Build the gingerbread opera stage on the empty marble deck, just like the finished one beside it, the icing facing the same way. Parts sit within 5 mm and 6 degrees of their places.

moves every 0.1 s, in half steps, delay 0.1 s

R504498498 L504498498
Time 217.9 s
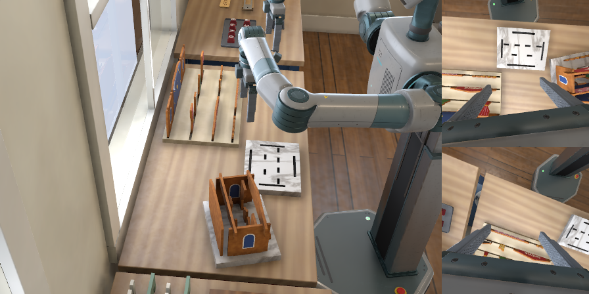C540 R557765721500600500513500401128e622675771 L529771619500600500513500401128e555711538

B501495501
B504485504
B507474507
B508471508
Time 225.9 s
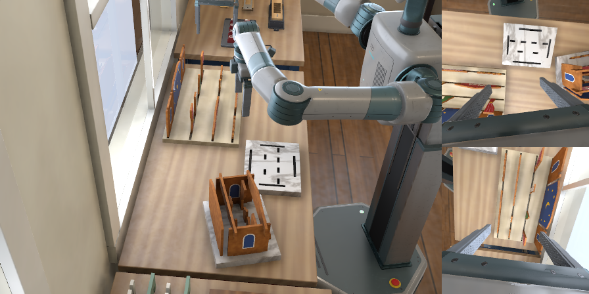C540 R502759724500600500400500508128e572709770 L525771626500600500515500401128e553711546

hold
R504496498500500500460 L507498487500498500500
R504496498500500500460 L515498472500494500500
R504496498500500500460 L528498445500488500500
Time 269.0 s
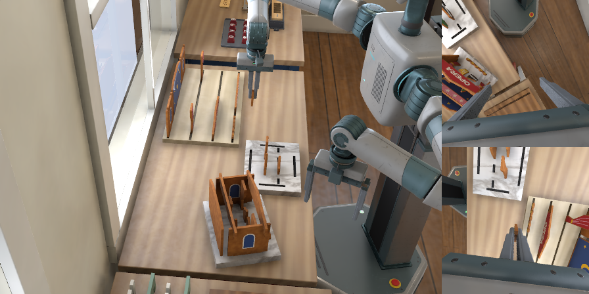C540 R539791662500600501400500508007e549716745 L583771505500600500589500454128e654719461

R574500353
R574502353e442498336
R571512359
R564526372
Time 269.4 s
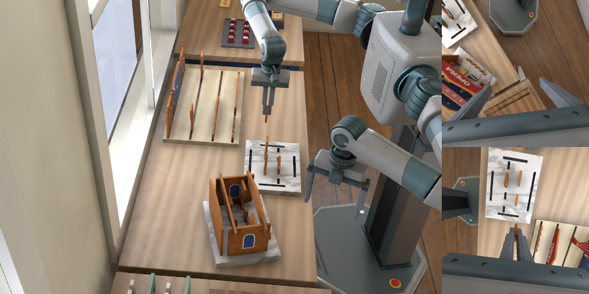C540 R550792637500600501400500508007e537716720 L583771505500600500589500454128e654719461

R554554395
R541582422
R527602452
R515604476
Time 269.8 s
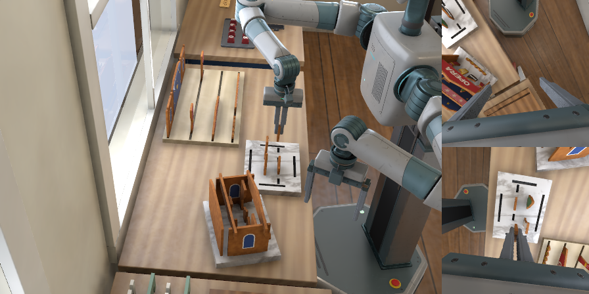C540 R559799618500600501400500508007e532720698 L583771505500600500589500454128e654719461

R507584492
R504560500
R503532501
hold
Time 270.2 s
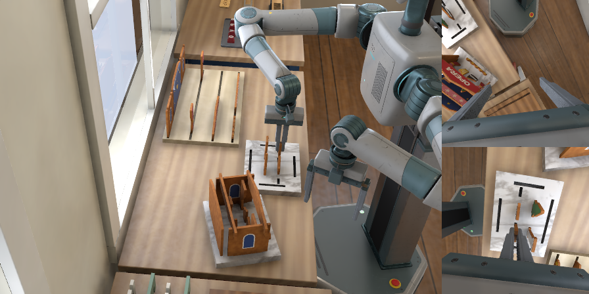C540 R561814615500600500400500508007e532731694 L583771505500600500589500454128e654719461

R501504502
hold
hold
hold
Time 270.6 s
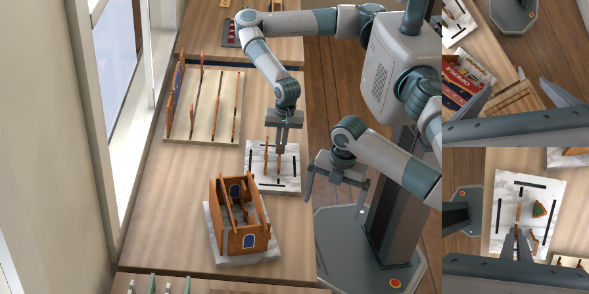C540 R561816615500600500400500508007e533733693 L583771505500600500589500454128e654719461

hold
hold
R502498504
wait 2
R501498506
R502500508498500501500
R500504509
R501508506
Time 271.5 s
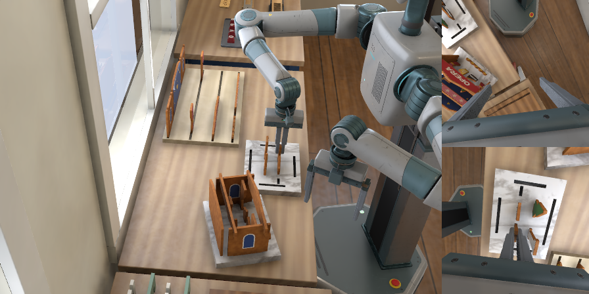C540 R561816616500600500400500508007e533733694 L583771505500600500589500454128e654719461

R500510504
R502512504e501502497
R502514504
R504514503
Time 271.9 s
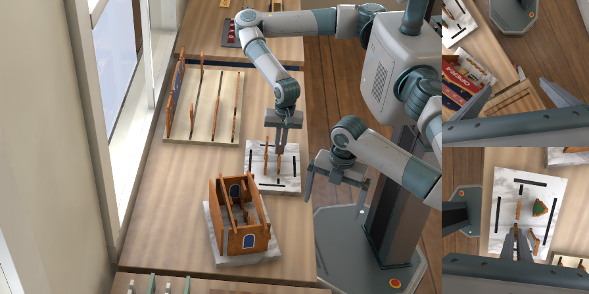C540 R561818616500600500400500508007e533734695 L583771505500600500589500454128e654719461

R501514502
R501512502
R501512502
R501512502
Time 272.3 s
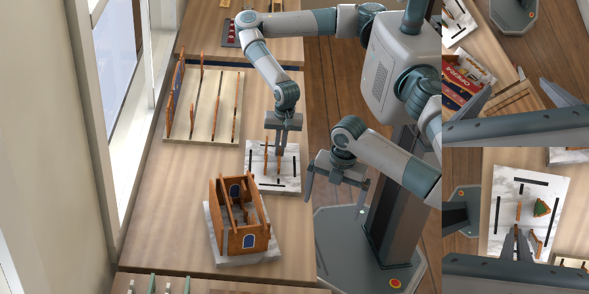C540 R561820616500600499400500508007e533735695 L583771505500600500589500454128e654719461

R501510502
R501506502
hold
hold
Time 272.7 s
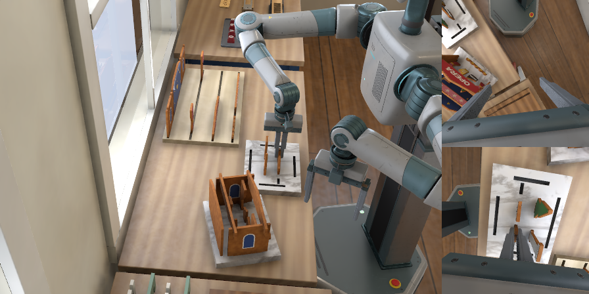C540 R561822616500600500400500508007e533736695 L583771505500600500589500454128e654719461

R501498502
hold
hold
hold
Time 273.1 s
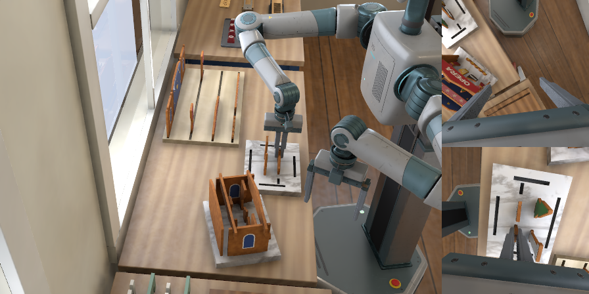C540 R561822616500600500400500508007e533736695 L583771505500600500589500454128e654719461

R501498502500500500510
R501498502500500500509
hold
hold
